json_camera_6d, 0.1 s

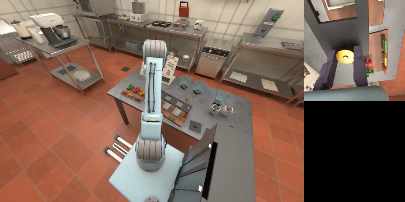R -11 -119 914, 0 65 76, -57 62 -53, 29. Base. Camera 778, 0 -65 -76
{"arm": {"position": [-0.011, -0.119, 0.914], "rotation": [0.821, 0.431, -0.374, -0.570, 0.624, -0.534], "gripper": 0.029}, "base": [0.000, 0.000, 0.000]}

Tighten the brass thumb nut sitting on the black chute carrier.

{"arm": {"position": [-0.017, -0.125, 0.918], "rotation": [0.473, 0.671, -0.571, -0.881, 0.363, -0.304], "gripper": 0.001}, "base": [0.000, 0.000, 0.000]}
